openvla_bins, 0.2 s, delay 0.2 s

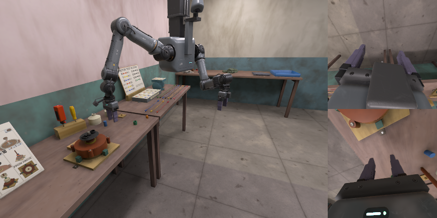R -332 65 989, 3 92 38, -82 -20 54, 44. L 436 -17 1133, 3 93 38, -64 31 -70, 94. Base. Camera 1374, -3 -92 -38

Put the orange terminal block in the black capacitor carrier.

147 123 161 129 142 133 119 128 128 128 128 128 128 255 128 128 128
